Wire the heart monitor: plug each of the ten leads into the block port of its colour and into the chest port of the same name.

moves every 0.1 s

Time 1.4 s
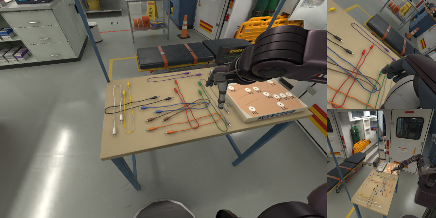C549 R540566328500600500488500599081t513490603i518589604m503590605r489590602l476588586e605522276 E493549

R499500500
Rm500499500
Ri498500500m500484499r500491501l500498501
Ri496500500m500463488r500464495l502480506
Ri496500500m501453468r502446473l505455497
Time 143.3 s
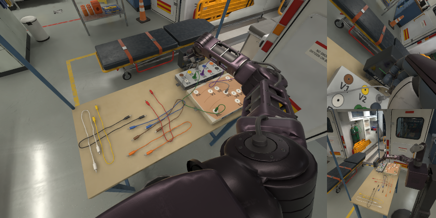C557 R535614401509600504472498596021t514516591i514562591m505536562r492533555l482532550e575569320 E472557

R447505459491509537500
R445513458493512533500
R446519458495515527500
R445525458497519522500
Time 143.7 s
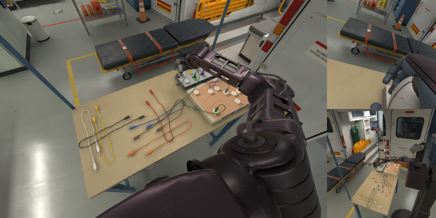C557 R514618385466594497488498599020t514516591i514562591m505536562r492533555l482532550e579575314 E472557

R446529459499522517500
R449532461501525514500e475549484
R453535464501526511500
R461538470501527509500
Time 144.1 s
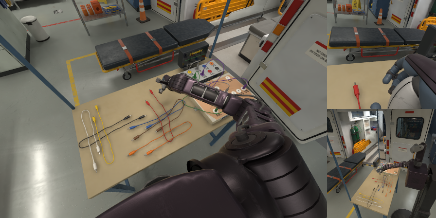C557 R494629370449585511519499598020t514516591i514562591m505536562r492533555l482532550e571593308 E472557

R467542475501527506500
R475544481502526504500
R480542484502524503500
R486533488502518501500
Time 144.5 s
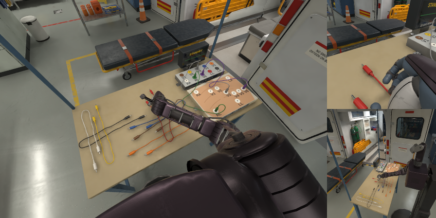C557 R484646363450581530551500586020t514516591i514562591m505536562r492533555l482532550e553611297 E472557

R491521492501512500500e477511489
R495510497500506500500
R498504499
hold
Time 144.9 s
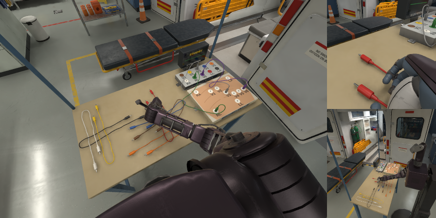C557 R481652361453581535560500580020t514516591i514562591m505536562r492533555l482532550e547614294 E472557

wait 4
R500500500
hold
R499500500
hold
hold
hold
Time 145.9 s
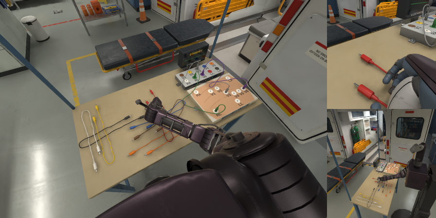C557 R481652362453581535560500580020t514516591i514562591m505536562r492533555l482532550e547614294 E472557

R495506507t500505500i500495500
R491513514
R491516513i500495500
R494514507t500502500i500495500
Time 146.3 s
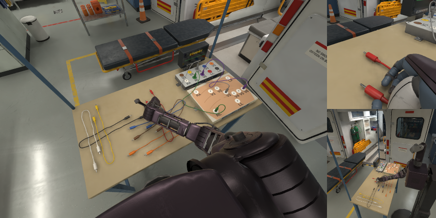C557 R479656366453581535560500580013t514521591i514557591m505536562r492533555l482532550e543614295 E472557

R498509502t500502500i500495500
R499504500501500500500t500498500i501495500
Rt500496500i501495500
Ri501495500
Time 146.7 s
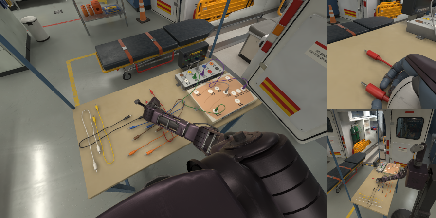C557 R478658367453581536560499580011t514520590i515551592m505536562r492533555l482532550e541614296 E472557

Ri500495500
Ri500495500
Ri500495500
Ri500495500
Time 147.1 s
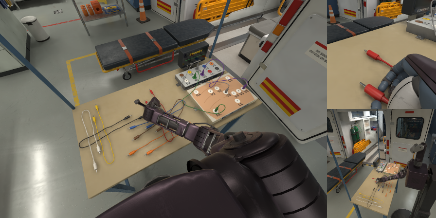C557 R478658366454581536560499580010t514519590i516545592m505536562r492533555l482532550e541614296 E472557

Rt499502500i500498499r500501500
Rt500506499i501497497m500500498r500501499l500501499
Rt501511497i502493495m500500497r500500498l501500498
Rt501515495i503488492r500500497l501500498
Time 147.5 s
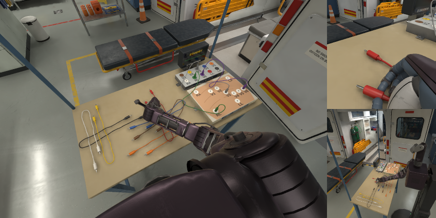C557 R479658367454581536560499580004t515524590i516544591m505536560r492534554l482533549e541614296 E472557

R500495499t501516493i503485490m500500497l501500498
R499485499500499501500t502516492i504483488m500500497r500500498l500500498
R503469501500495500500t502514493i504484489r500500498l500500498e517493510
R509454503499488499500t501509496i502488493m500500497r500500498l500500498e531484518
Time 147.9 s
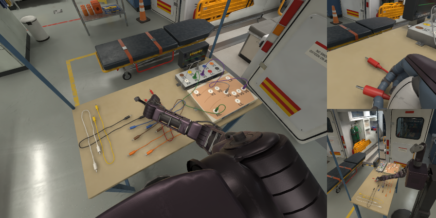C557 R480650367452581533557500582002t514526590i516545592m505536557r492534551l482533546e544613297 E472557

R516443505499481498500t501508496i502489493r500500498e543475524
R521438507499477497500t501509496i502487492m500500497r500500498l500501498e549465526
R530440508499474495500t501511494i502485490r500501498
R543446511498474493500t502513494i503484489m500501498
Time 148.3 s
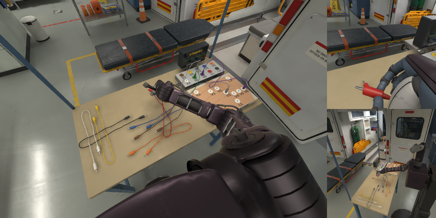C557 R489628369449584517530499596002t514526591i516545593m505536554r492534549l482534544e561601306 E472557

R556458513498474491500t502514492i503483487l500501499
R566471515499476489500t503516491i504482486m500501499r499501499
R571481515500478488500l500501499
R573485514500480487500t502516491
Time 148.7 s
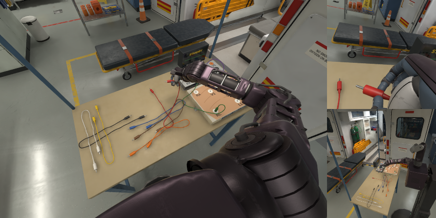C557 R514618374459591501498498600003t515526590i516545593m505537553r491535548l482535543e584578308 E472557

R574487512500482486500t501511494i503485490r500501499
R574489507501485483500t500506497i502489494
R573491500503488479500r500501499
R572494493505491474500t500507496i502488492
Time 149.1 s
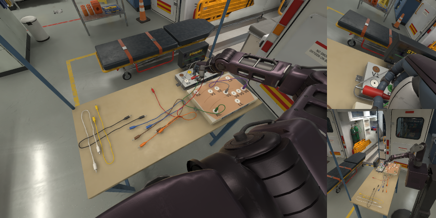C557 R544614377483598498479498598003t514526591i516545593m505537553r491536547l482535543e596557304 E472557

R571496488506494471500i502489492
R571498484507496470500
R571498483507497469500t501508496i502487492
R571499483508497469500t501507497i503488493e504465485
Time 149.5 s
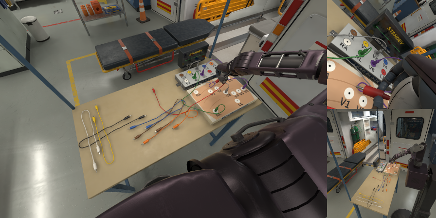C557 R573613372522597508473499596003t514526591i516545593m505537553r491536547l482535543e600537298 E472557

R569504484508497468500t501508496i503487492
R566510485509498466500t501507496i503488492
R557521489511499465500t501508496i503487491
R545534494513499465500t501511495i503485490
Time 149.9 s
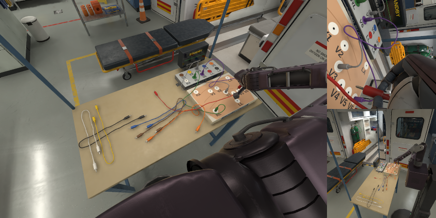C557 R600618367561576521470499595003t515526591i516545593m505537553r491536547l482535543e601533294 E472557

R530543498512500469500t501513494i503484489
R517547500509500477500t502514492i504483487
R507542500506500487500t502516491i504481485
R502532500503500494500t502517491
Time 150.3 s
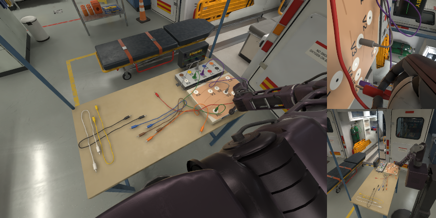C557 R607634367579555528469496595003t515526591i516545593m505537553r491536547l482535543e600552299 E472557

R499520499t502515492i504482487
R499509499t501510495i503487491
Rt500508497i502489493
R499500500
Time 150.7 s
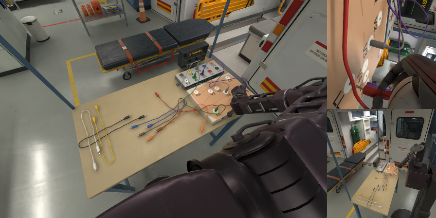C557 R608637367580554528469496595003t514525591i516545593m505537553r491536547l482535543e598557300 E472557

Rt501508496
hold
hold
R498500499499500500500
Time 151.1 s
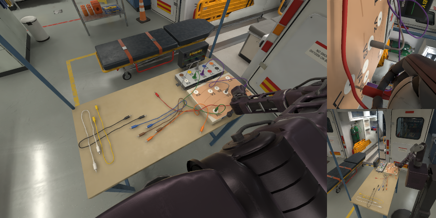C557 R607638367579554528469496595003t515525591i516545593m505537553r491536547l482535543e598558300 E472557

R498502499
R498504499499500500500
R499505499
R499506499
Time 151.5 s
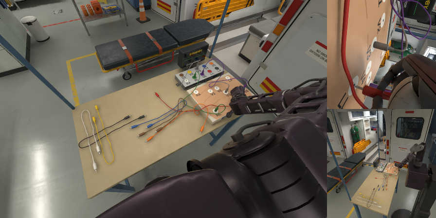C557 R607639367579554528469497595003t515525591i516545593m505537553r491536547l482535543e598558300 E472557

R499506500
R499504500
hold
Rt501510495i502487491
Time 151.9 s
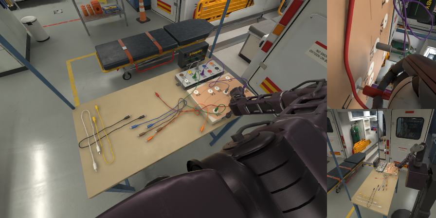C557 R607640367579554528469497595003t514525591i516545593m505537553r491536547l482535543e598560300 E472557

Rt501512495i502485490
Rt502513493i503484488
R499502499t503519489i505480483
R499503499t503521487i505478480
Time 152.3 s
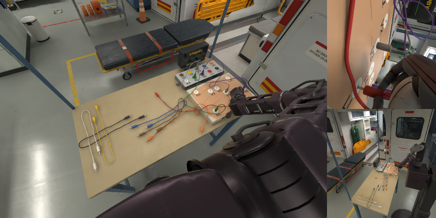C557 R607641367579554528469497595003t514526590i516545593m505537553r491536547l482535543e598560300 E472557

R500505499
R500508498
R500511498
R499512498
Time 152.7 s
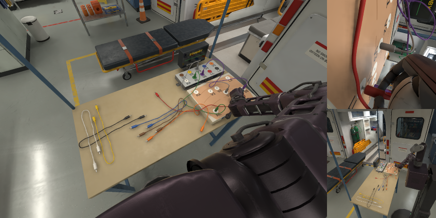C557 R608642367580554528469497595002t513527590i516545593m505537553r491536547l482535543e598562300 E472557

R499511498
R499510498499500501500
hold
hold
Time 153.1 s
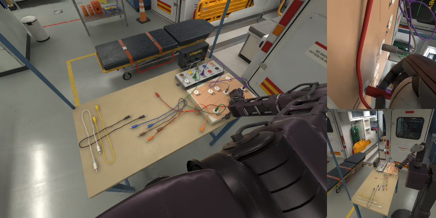C557 R608644368579554528469497595002t512527590i515545593m505537553r491536547l482535543e598563301 E472557

hold
hold
R500501499497500507500
R500498499494500515500t505514492i504484487m500500502r500500501l500500501
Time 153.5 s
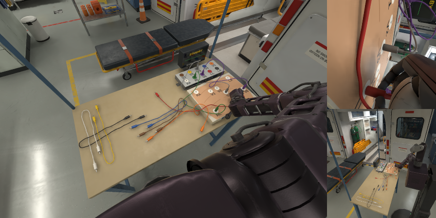C557 R608644367578557527469497595002t512527590i515545593m505537553r491536547l482535543e598562300 E472557

R500498499493500519500t503503499i501500496m500499506r500498505l500500503
R498496499494500519500t502494500i499512498m500500507r500498507l501498505
R493487498496500513500t501492501i498513499m500500505r500499506l500499503
R487473496t501491501i498513500m500500505l500499502
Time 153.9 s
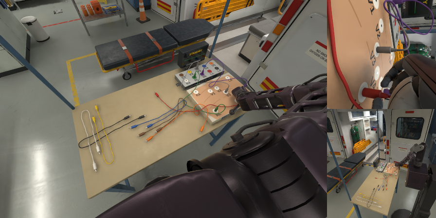C557 R605641366562576522470497595013t514521590i514557591m506537560r492534554l482534547e599554299 E472557

R485458495t500495500i499505500r500500502l500500501
R487447495499499499500t500499500
R493444497t500501500i500498500r500500501l500500501
R497449499498499499500l500500501
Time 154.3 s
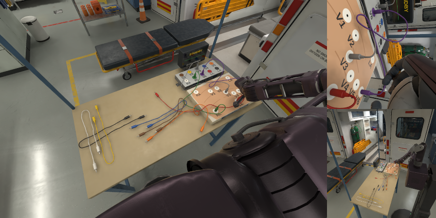C557 R602624365562575522469498595017t514519591i514560591m506537562r492534555l482534548e601538296 E472557

R500461500t500501500
R500474500
R499487500
Rl501500501
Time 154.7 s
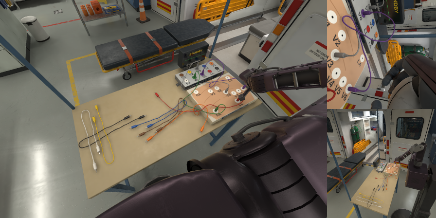C557 R602613365562575521469500595016t514520591i514559591m506537562r492534555l482534549e601529293 E472557

R499499500
hold
Rl500499501
B499498501
B497492504
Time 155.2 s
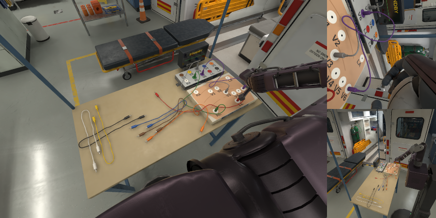C557 R602613365562575521469500595015t514520591i514559591m506537562r492534555l482533550e601528293 E472557

B495483509
B492474513
B489466517
B486459521
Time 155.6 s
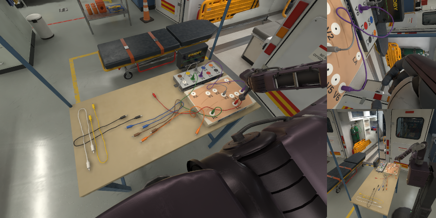C557 R603613365562575521469500595015t514520591i514559591m506537562r492534555l482533551e600529292 E472557

B484453525
B483449526
B483446528
B482444529
